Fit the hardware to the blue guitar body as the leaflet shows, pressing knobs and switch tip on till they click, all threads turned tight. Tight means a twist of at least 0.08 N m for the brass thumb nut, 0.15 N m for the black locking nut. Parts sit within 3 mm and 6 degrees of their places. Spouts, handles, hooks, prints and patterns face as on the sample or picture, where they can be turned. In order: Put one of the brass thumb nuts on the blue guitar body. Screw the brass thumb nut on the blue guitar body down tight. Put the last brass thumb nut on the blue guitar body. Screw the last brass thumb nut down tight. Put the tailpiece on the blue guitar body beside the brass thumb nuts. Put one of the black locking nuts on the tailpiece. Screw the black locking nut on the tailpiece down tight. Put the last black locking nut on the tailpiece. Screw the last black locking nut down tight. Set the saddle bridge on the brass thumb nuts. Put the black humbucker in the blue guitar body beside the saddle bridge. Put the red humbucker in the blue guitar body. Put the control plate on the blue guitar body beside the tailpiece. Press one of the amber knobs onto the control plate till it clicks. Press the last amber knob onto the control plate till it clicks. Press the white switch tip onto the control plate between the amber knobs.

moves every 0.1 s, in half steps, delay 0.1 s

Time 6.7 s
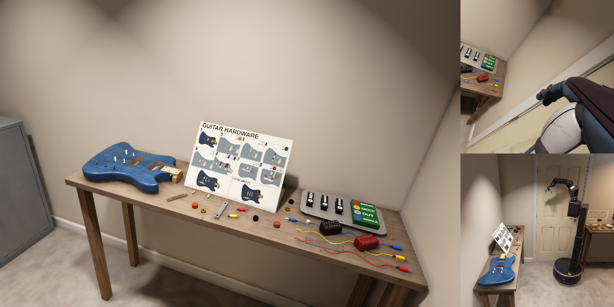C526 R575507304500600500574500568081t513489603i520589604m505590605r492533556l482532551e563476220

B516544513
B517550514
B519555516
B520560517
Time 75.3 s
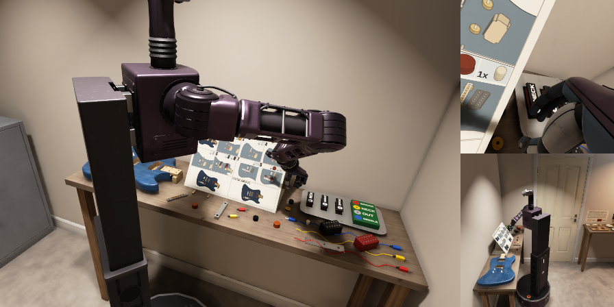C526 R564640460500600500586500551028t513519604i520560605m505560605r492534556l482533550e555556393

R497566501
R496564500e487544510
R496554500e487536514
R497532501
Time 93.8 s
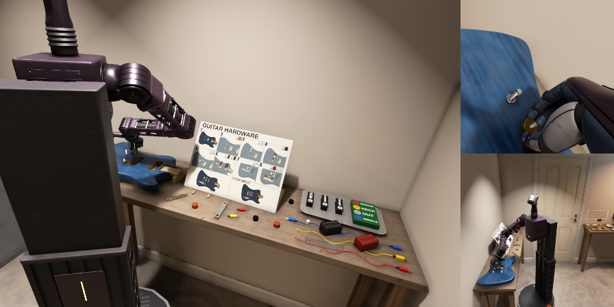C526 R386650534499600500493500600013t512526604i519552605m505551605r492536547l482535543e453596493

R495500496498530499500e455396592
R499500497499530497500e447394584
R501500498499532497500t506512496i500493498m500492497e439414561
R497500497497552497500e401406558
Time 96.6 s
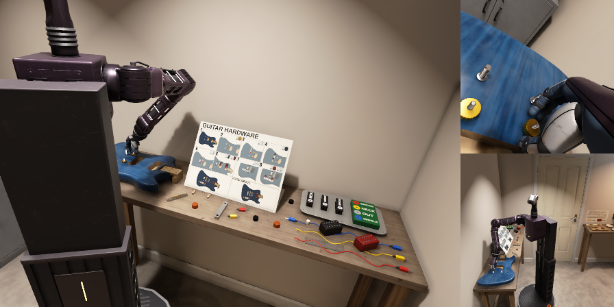C526 R386651534500600501409500542027t513520605i520559606m505559605r492534556l482533550e447555515

R498498499500378500500e459512509
R494498498498380499500e462538501
R500500496499380497500e460562498
R503500497499408497500e463552495
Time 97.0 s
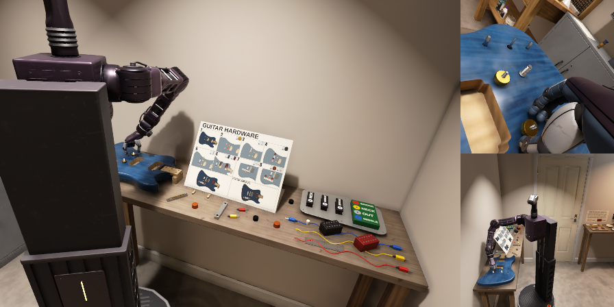C526 R385650534499600501407499462027t513520605i520559606m505559605r492534556l482533550e439560516

R503502497499452497500
hold
Rt500501500i500498500m500498500
R498498495500500500500t500505500i500494500m500495500
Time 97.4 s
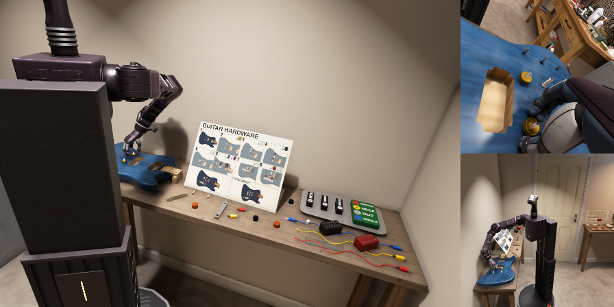C526 R386651534500600500424500435027t513520605i520559606m505559605r492534556l482533550e436564516

Rm500495500
Rt500505500i500494500m500495500
Rt500502500i500494500m500495500
Rt499499500i500494500m500495500
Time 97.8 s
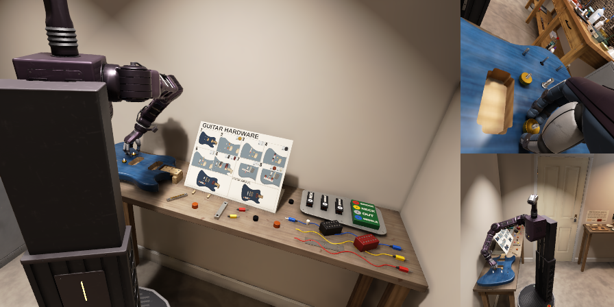C526 R386651534500600500424500435017t513524605i520553606m505554606r492534556l482533550e436564516

Ri500499500m500494500
Rt500506499i499498499m500498499
R500500500t501512497i499496498m500498498r500500498l500500499
Rl500500498
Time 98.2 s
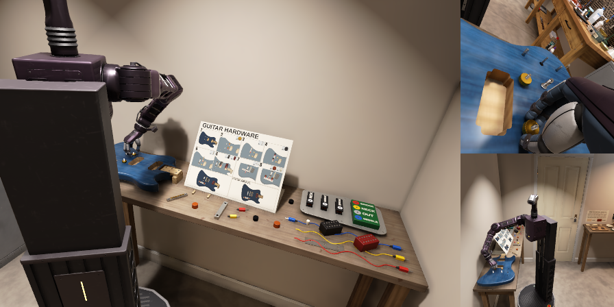C526 R385650534500600500424500435016t513522605i520551606m505551606r492534556l482533550e436564516

Rm500496498r500500497
R498498499500528500500t501508498i499495498l500500498
R496498498500572500500i499494498r500500498l501500498
R499498497500608500500t501509498r500500498
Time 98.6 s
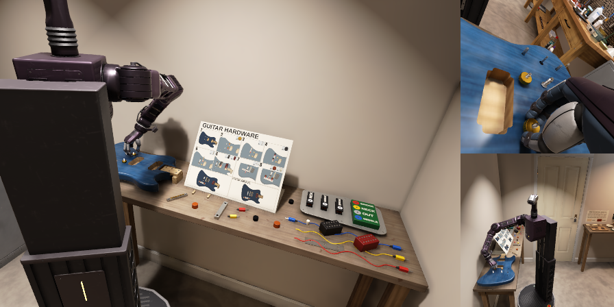C526 R386651534500600500417500444014t513525604i521551605m506552605r492534553l482533547e440562515

R499498497500622500500r500500498l500500498
R496498498499622502500t501510497m499495498r500500498
R494498498501622503500t502511497i498494498m499494497r500500498l500500498
R496498500502620501500t502512496i498494498r500500498e475474509
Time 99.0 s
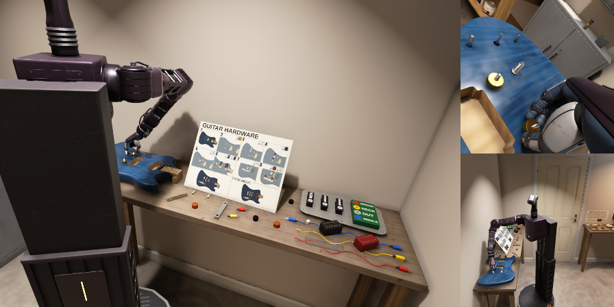C526 R386651534500600499401500511014t512525604i521550605m505552605r492534551l482533545e446556515

R497498501502620501500r500501498l500501498e491512501
R498498499501620498500e514558488
R500498500501620498500e522588479
R501498498498620499500
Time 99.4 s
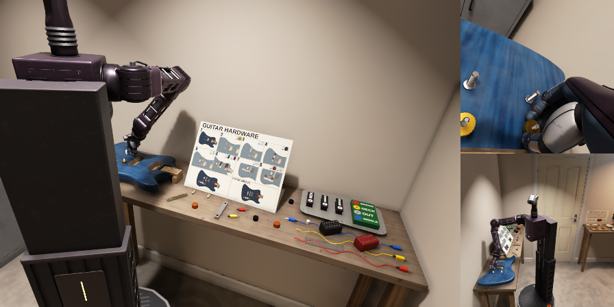C526 R385651534499600501440499580013t512524604i520550605m505551605r492534548l482534543e445557515

R501500498498622499500r499501499l500501500e456564492
R499500497498620499500e419526507
R499500497501622498500e378478520
R499498497501620498500e361450519
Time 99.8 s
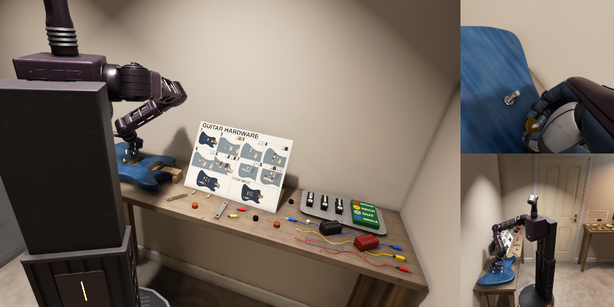C526 R386651534499600499518501598013t513526604i520551605m505551605r491535548l482535543e438569514

R501498498502622496500t501510498i499493498r500501499e371448508
R501498498501594498500t500505499i499496499m500497499e414472498
R499498497501550498500t499500500i500501500m500501500r500499500
Rt500498500i500503500m500503500r500499500
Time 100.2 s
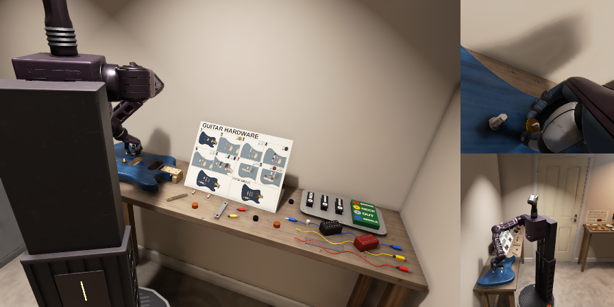C526 R386651534500600500583500556014t513525604i520551606m505552605r491536547l482535543e415561516

R501498498500502500500t500496500i500504500m500504500
Rt500494500i500507500m500506500r500500501l500499502
Ri499506500r500499505
Rt500498500i499503500l501498505
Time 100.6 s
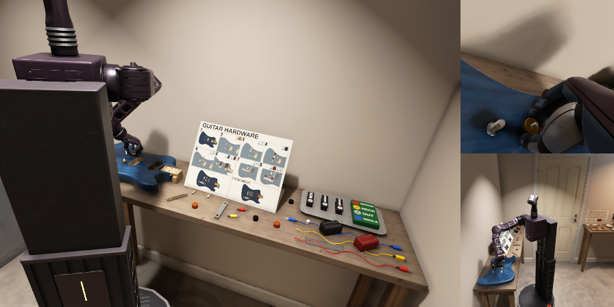C526 R386651534500600500585500553024t513520604i521557606m505557605r491535548l481535544e414561516

Rm501501500l500500503
Rr500500502l500500503
Rr500500502
hold
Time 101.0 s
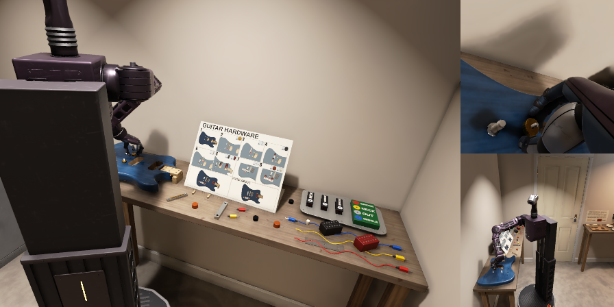C526 R386651534500600500585500553027t513519604i520559606m505559605r491534553l481534548e414561516

Rr500500502
Rl501500501
R499500497500490500500
R499500497500452500500r500500501
R499500497500412500500l500499501e540486508
R499498497500390500500e566490508
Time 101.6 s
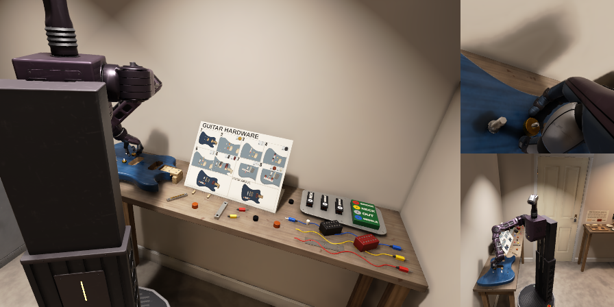C526 R386651534500600500578500563027t513519604i520559606m506559605r491534555l482534549e415560516

R499498497500386500500e585494505
R499498497500384500500e603506498
R499500497500384500500e618520487
R499500497500384500500e625524477
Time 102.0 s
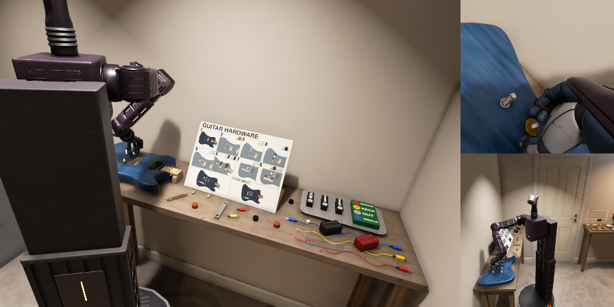C526 R386651534500600499513501599027t513519604i520559606m506559605r491534556l482533550e430559517

R500498500502384501500
R498498499501384503500
R497498501501382503500
R497500501500384500500
